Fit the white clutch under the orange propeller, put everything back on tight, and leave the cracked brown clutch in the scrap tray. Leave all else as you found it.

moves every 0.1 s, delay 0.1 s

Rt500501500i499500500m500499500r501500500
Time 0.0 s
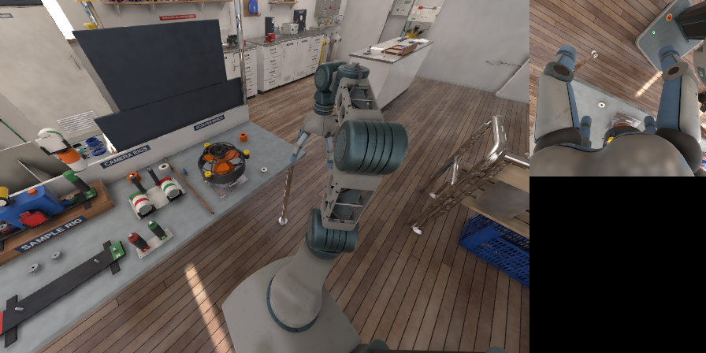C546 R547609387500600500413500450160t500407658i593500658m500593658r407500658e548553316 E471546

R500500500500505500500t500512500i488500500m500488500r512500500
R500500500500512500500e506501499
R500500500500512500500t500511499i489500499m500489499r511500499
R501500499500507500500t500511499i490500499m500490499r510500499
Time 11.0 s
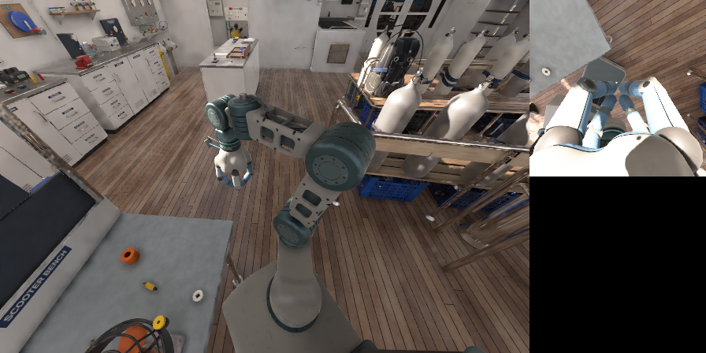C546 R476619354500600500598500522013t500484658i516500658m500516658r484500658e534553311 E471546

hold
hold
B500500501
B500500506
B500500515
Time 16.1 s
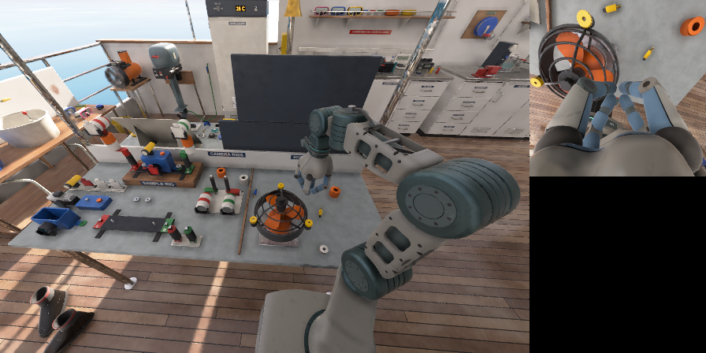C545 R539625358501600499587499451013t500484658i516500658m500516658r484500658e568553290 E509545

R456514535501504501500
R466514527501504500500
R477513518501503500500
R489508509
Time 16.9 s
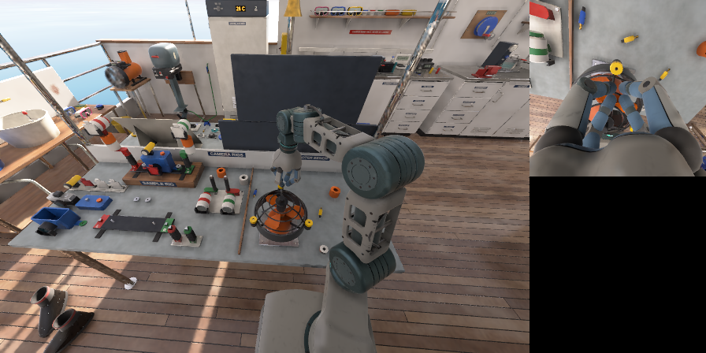C545 R520632373500600500583500444013t500484658i516500658m500516658r484500658e552556309 E509545

R495516517
R495521518
R496521513
R498516506
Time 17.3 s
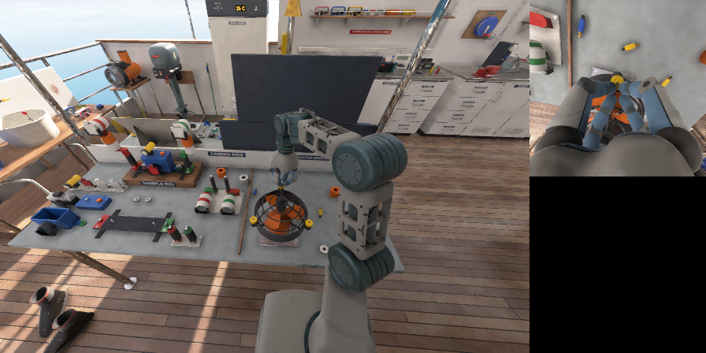C545 R519639379500600499583500444013t500484658i516500658m500516658r484500658e550558314 E509545

R500511502
R500505500
R501502500
R501502500
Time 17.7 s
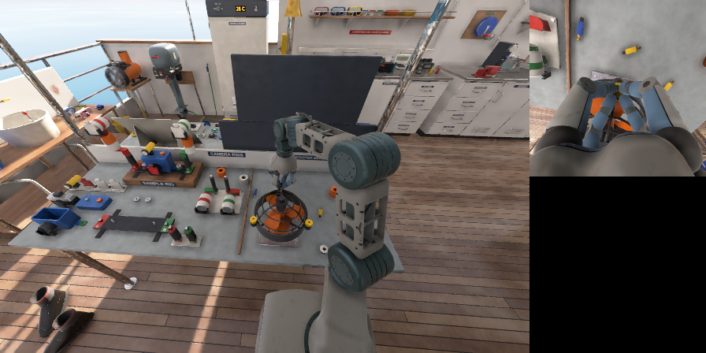C545 R518643380500600500583500445013t500484658i516500657m500516658r484500658e548559317 E509545

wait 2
R501506499
R501510499500496499500
R501510499500475499500
R501510499499453499500e505506504
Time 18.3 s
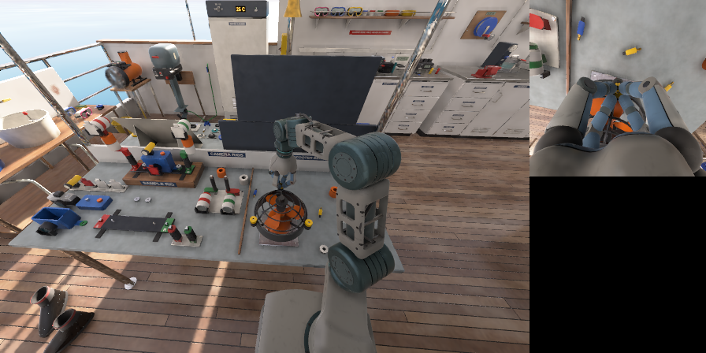C545 R518643380500600501587501450012t500484657i516500657m500516657r484500657e548559317 E509545

R501510499499441499500t500499500
R501510499499439499500
R501509499499439499500
R501509500498438499500
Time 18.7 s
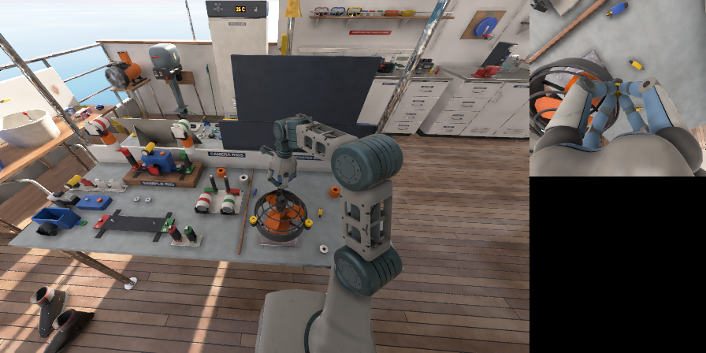C545 R518643380500600501595500530013t500484657i516500657m500516657r484500657e550560318 E509545

R501508499499438499500t500499501
R501507499499438499500
R501505499499438499500r500500501
R501504499499439499500
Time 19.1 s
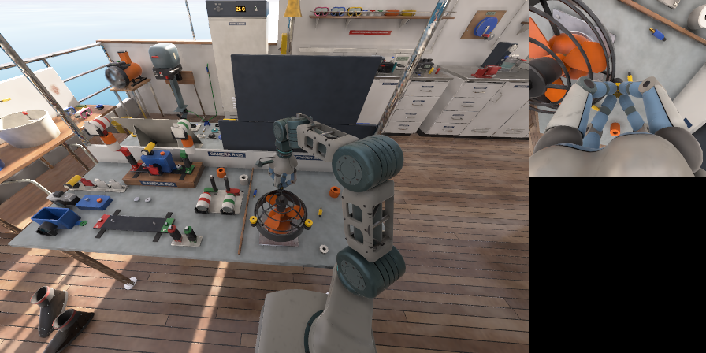C545 R518643380500600501536499593013t500484657i516500657m500516657r484500657e551561318 E509545

R501504499499439499500
R501504499499438500500
R501505499499438500500t500499501
R501505499500439499500e502505502
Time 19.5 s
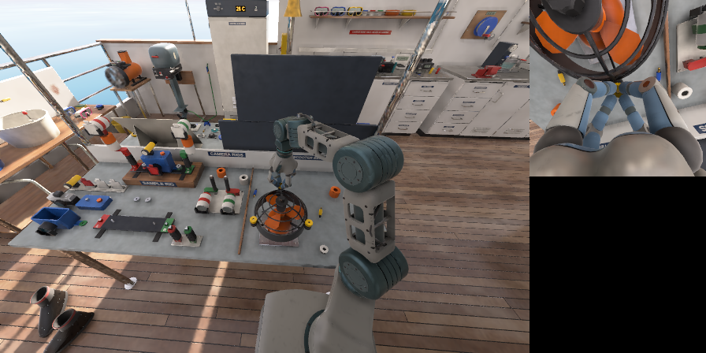C545 R518643380499600500450499587013t500484657i516500657m500516657r484500658e552561318 E509545

R501504499500439499500e503506502
R501504499499438499500
R501505499499438499500
R501505499499438500500m500499500
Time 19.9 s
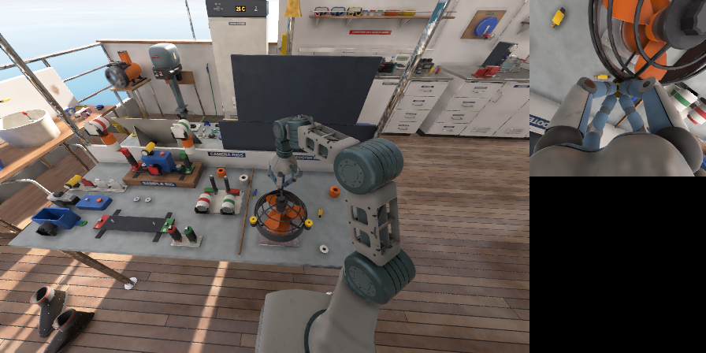C545 R518643380500600501401500516013t500484658i516500657m500516658r484500658e553563318 E509545

R501504499499439500500
R501505499500439499500
R501505499500438499500r499500500
R501504499499438499500t500499500
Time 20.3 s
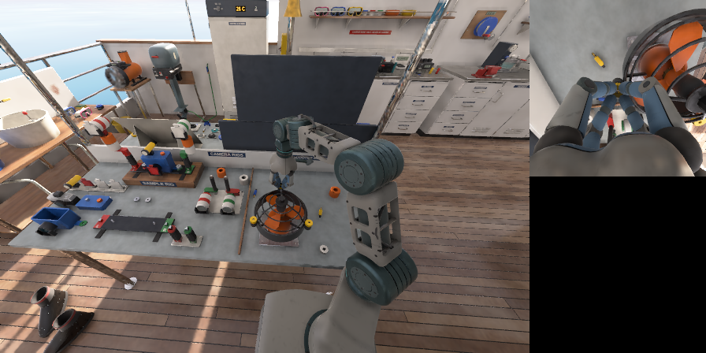C545 R518643380500600501425500433013t500484658i516500657m500516658r484500658e553563318 E509545

R501505499499439499500i500500501
R501504499499443500500
R501504499500463500500
R501505500500485500500
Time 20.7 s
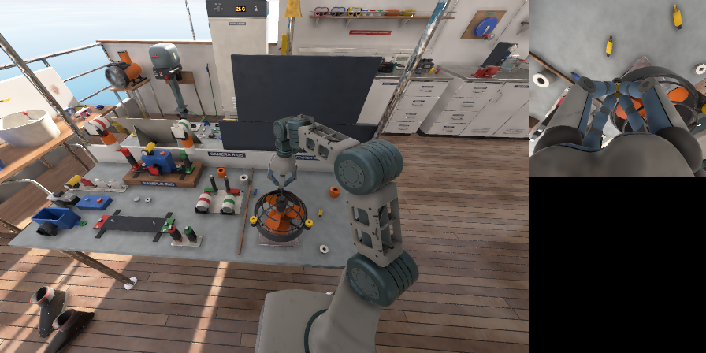C545 R518643380500600500499500400013t500483658i516500658m500516657r484500657e553564318 E509545

hold
hold
R500499499
R500495499499504499500
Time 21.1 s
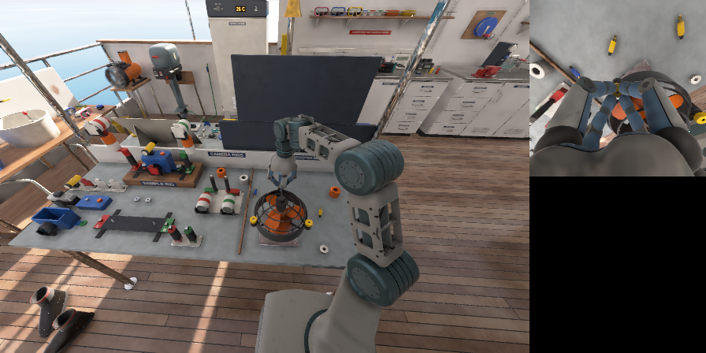C545 R518643380500600501505501400013t500483658i515500658m500516657r484500657e553564318 E509545

R500495500499523500500t500501500r501500500e501502500
R500497500500544500500i500500499e501501500
R501499500500555500500
R500499500500557500500
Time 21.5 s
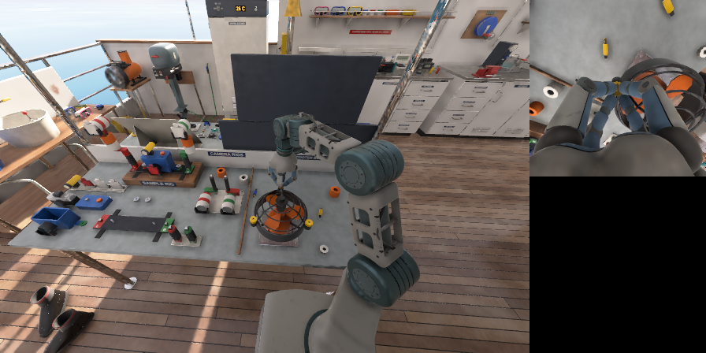C545 R518641380500600500463500407012t500484658i516500658m500515657r484500658e553564318 E509545

R500500500500557500500
R500500500500557500500
R500500500500557500500
R500500500500557500500
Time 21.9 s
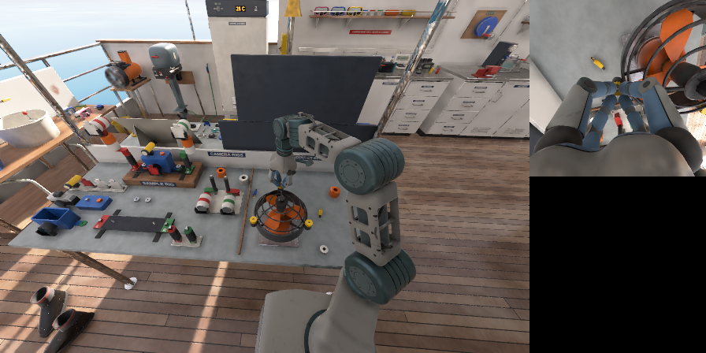C545 R518641380500600500406500465012t500484658i516500657m500515657r484500658e553563317 E509545

R500500500500557500500
R500500500500557500500e500501500
R501500500500557500500
R501500500500557500500
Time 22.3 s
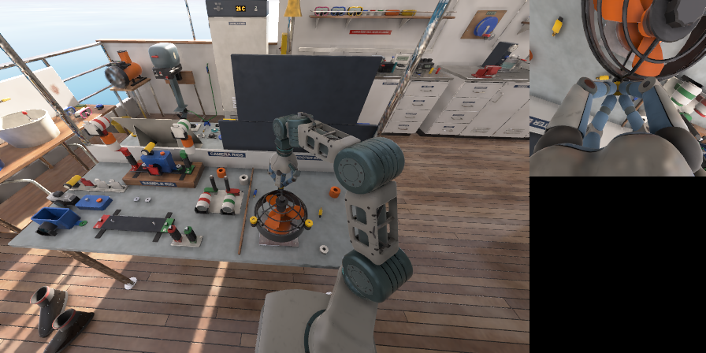C545 R518641380500600500411500546012t500484658i516500657m500515657r484500658e552562317 E509545

R500500500500557500500
R499500500500557501500
R501500500500557501500
R501500500500557500500
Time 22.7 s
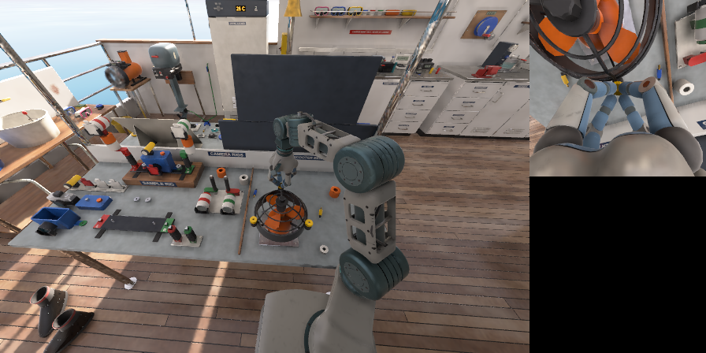C545 R518641380500600500475500597012t500484658i516500657m500515657r484500658e552561317 E509545

R500500500500557500500
R499500500500557500500
R500500500500557500500
R500500500500557500500e501500500
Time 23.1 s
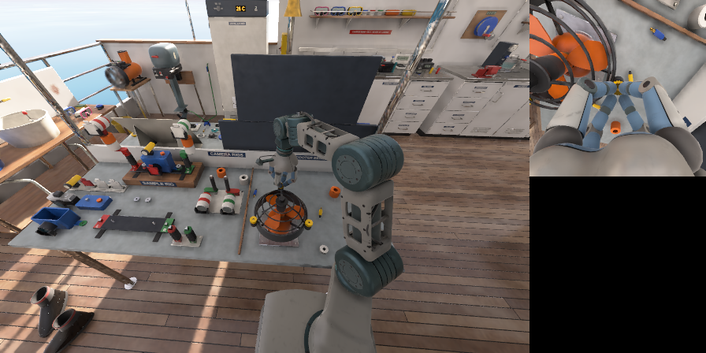C545 R518641380500600500555500584012t500484658i516500657m500515657r484500658e551560317 E509545

R500500499500557500500
R501500499500557500500
R500500500500557500500
R499500500500557500500
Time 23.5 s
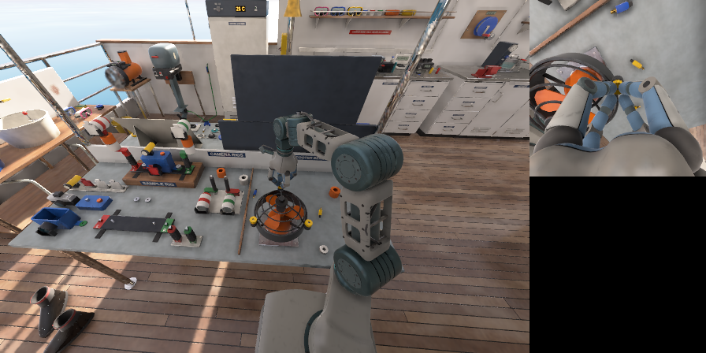C545 R519641380500600500599500515012t500484658i516500657m500515657r484500658e550560317 E509545

R501500500501557500500
R500501500501553500500
R500505500500534500500
R500509500500509500500
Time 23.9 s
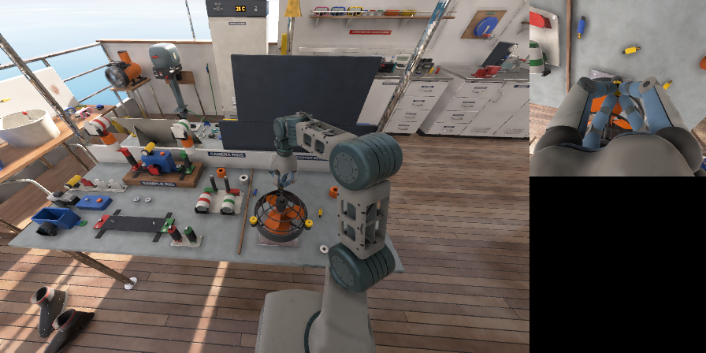C545 R518642380500600500581500442012t500484658i516500657m500515657r484500658e549559316 E509545

R500507500500477500500
R501505499500452500500
R500505500499440499500m500501500
R500505499499438499500t500498501r499500500
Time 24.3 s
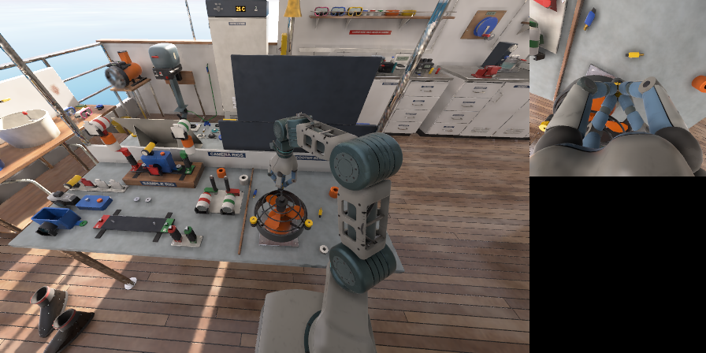C545 R518643380499600501597501478011t500485657i516500657m500516658r484500657e549559317 E509545

R501505499499438499500e505506502
R501505499499437499500
R501505499499437500500
R501505499500438500500t500497501
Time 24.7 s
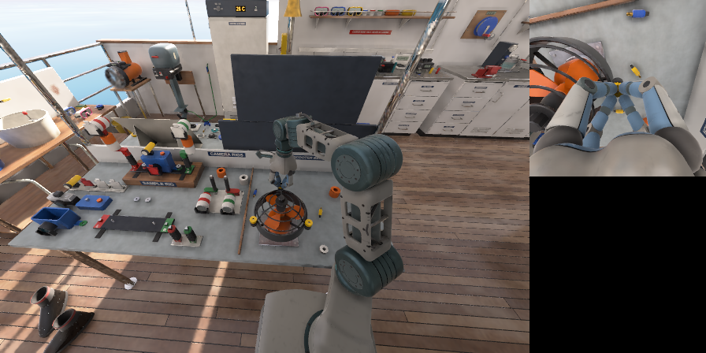C545 R518642380500600500578500562012t500485657i516500657m500516657r484500657e550560318 E509545

R501505499500438499500
R501505499500437499500t500496502i500500501
R501505499499437499500r499500501
R501505499499438499500
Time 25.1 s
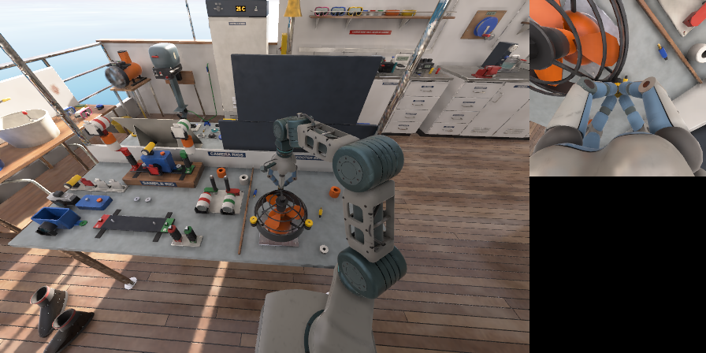C545 R518642380500600501500499600012t500485656i516500657m500516657r484500657e551561318 E509545

R501505499499438499500
R501505499500438500500t500495503
R502505499500438500500i501500500
R502505499500438499500e503506501
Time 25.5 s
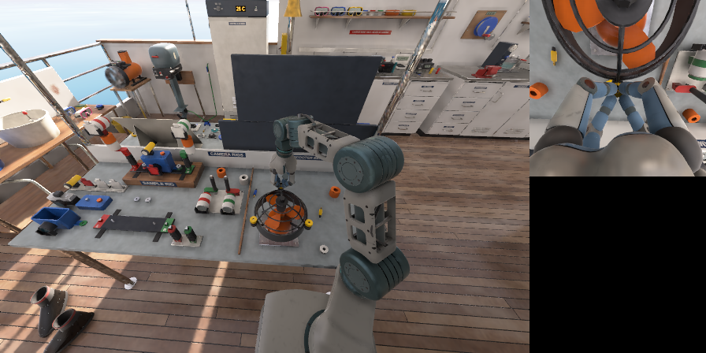C545 R518642380499600501423499563012t500486657i515500658m500516657r484500657e552562318 E509545

R501505500499438499500t500494503m500499500
R501505500499438499500
R501505500500437500500t500495502
R501504499500437500500
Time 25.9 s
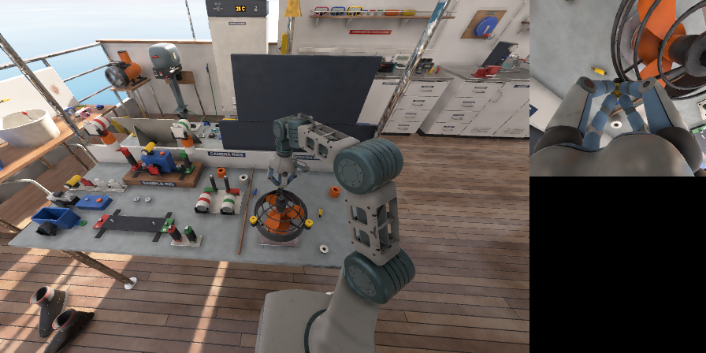C545 R518642380500600500402500480017t500481659i516500657m500516657r484500657e553563318 E509545

R501504499500438499500t500501499
R500504499500438499500t500504498
R500504499499438499500t500504498
R500504499499441499500
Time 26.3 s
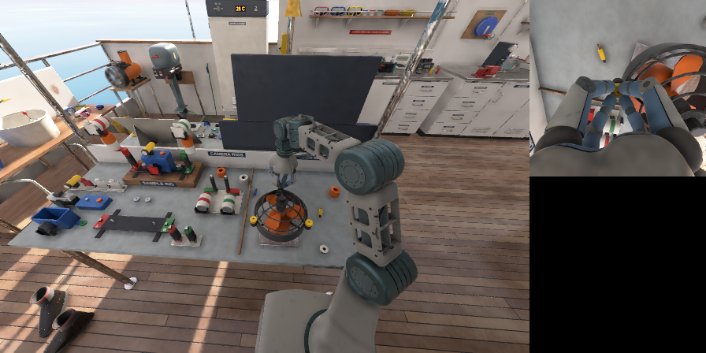C545 R518642380500600501455500411015t500482659i516500657m500516657r484500657e553563318 E509545

R500499499500462500500t500502499
R500495499500489500500t500502499
R501495499500521500500t500502499
R500497500500546500500t500501500
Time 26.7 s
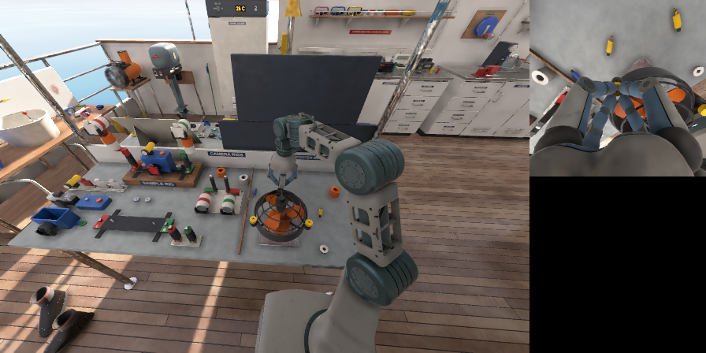C545 R518641380500600500491500400013t500484657i516500658m500516657r484500658e553563318 E509545

R500499500500558500500e500501501
R500500500500561500500r501500500
R500500500500562500500t500499500
R500500500500561500500
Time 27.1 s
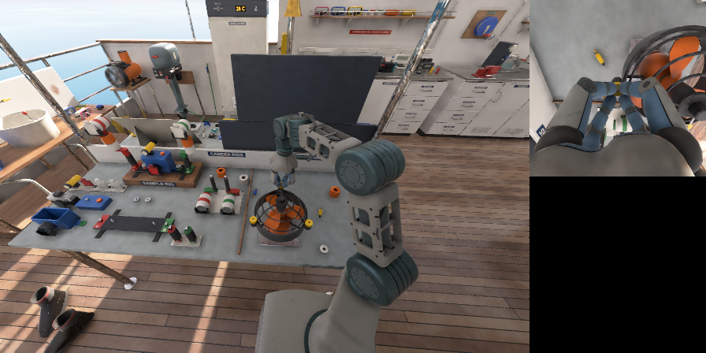C545 R518641380500600500420500440012t500485657i516500658m500516657r484500658e553563317 E509545

R500500500500561500500
R501500500499561500500
R500500500500561500500
R500500501500561500500
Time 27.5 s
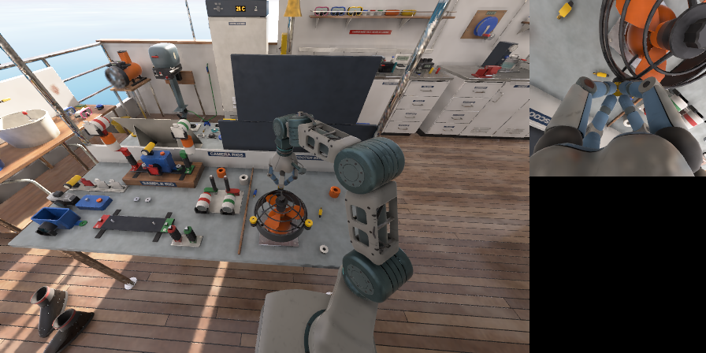C545 R518641380500600500403500525013t500484657i516500658m500516657r484500658e552562317 E509545

R500500500500561500500
R501500500500561501500
R500500500500561500500e501501500
R500500500500561500500
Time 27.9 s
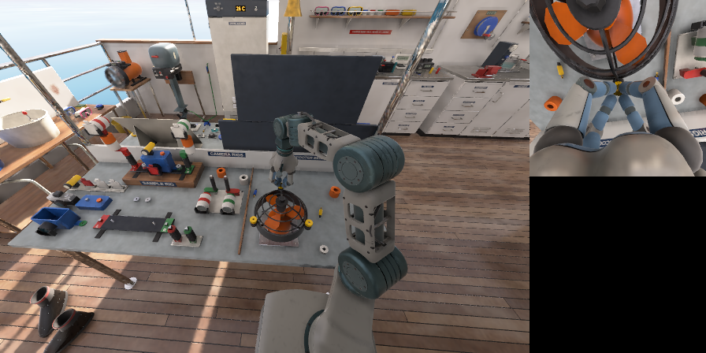C545 R519641380500600500458500591013t500484657i516500658m500516657r484500658e552561317 E509545

R500500500500561500500
R500500500500561500500
R500500500500561500500
R501500500500561500500
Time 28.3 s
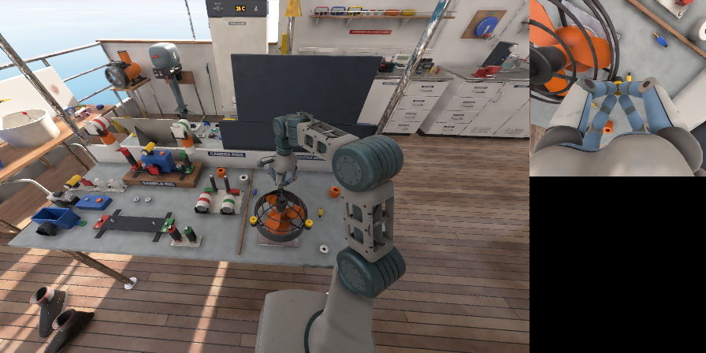C545 R519641380500600500545500589013t500484657i516500658m500516657r484500658e551561317 E509545

R500500500500561500500
R500500500501561500500
R500500499501561500500
R500500499500561500500
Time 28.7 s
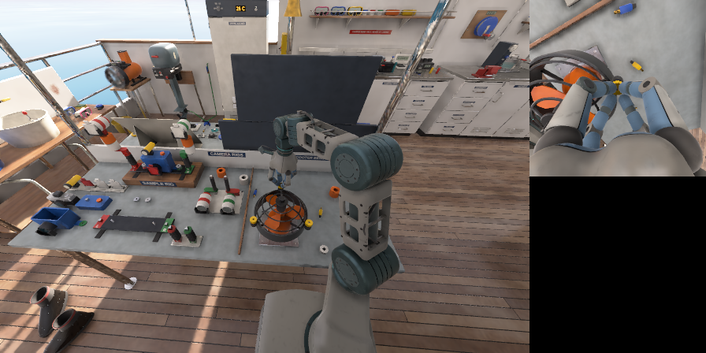C545 R519641380500600500598500521013t500484657i516500658m500516657r484500658e550559317 E509545

R500500500500561500500e499499500
R500500500500557500500
R501500500500536500500
R500500500500514500500
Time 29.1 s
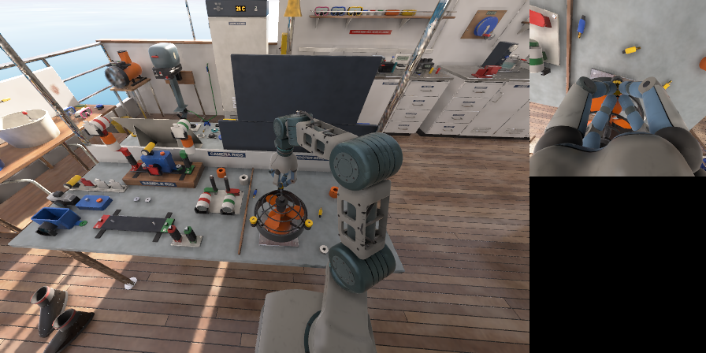C545 R519641380500600500581500442013t500484657i516500658m500516657r484500658e549559316 E509545

hold
hold
R500505500
R499509500500495500500
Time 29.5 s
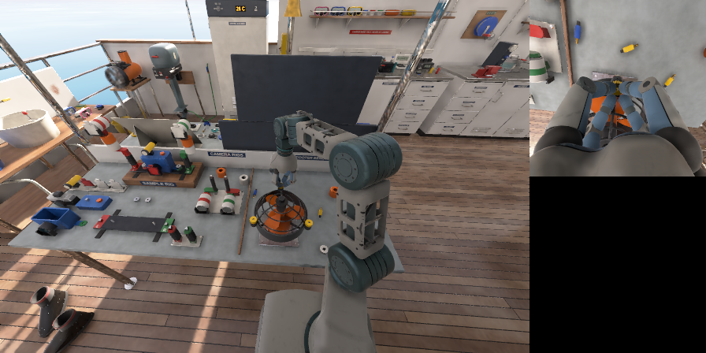C545 R519641380500600500578500438013t500484657i516500658m500516657r484500658e549559316 E509545

R500508500500474500500
R500505500500452500500r499500500
R500505500500441500500m500501500
R499505500500438500500i499500500
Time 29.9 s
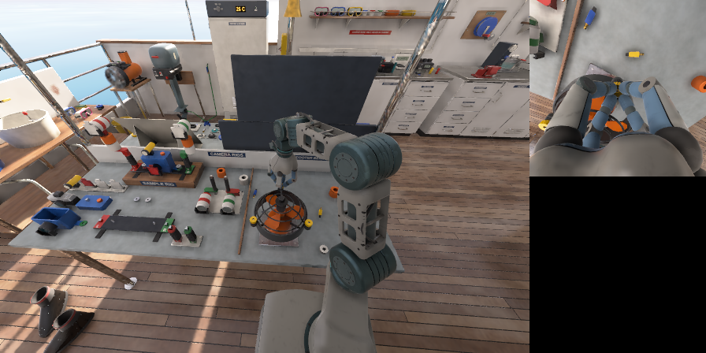C545 R518642380500600500598500479012t500484657i516500658m500516657r485500657e549559317 E509545

R499505500500438499500t500499501
R499505499500438499500
R500505499499438499500r499500501
R500505499499438499500e504506503
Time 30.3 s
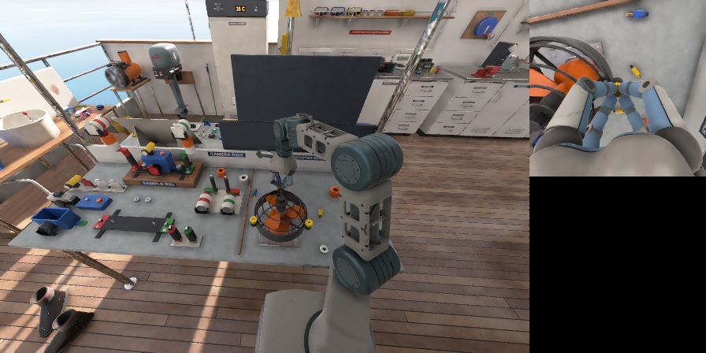C545 R518642380500600501578500562012t500485657i516500657m500516657r484500657e550560317 E509545

R500505499499438499500t500498502
R500505499499438500500r499500501
R500505499499438500500
R502506499500438500500i501500500
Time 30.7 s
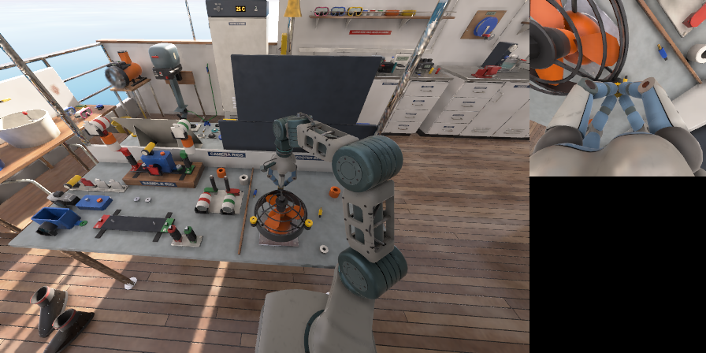C545 R518642380500600500500500600012t500486657i515500657m500516657r484500658e551561318 E509545

R502506499500438500500t500496501
R501506500500438499500
R501505500500438499500t500495502
R500505500499438499500m500499500
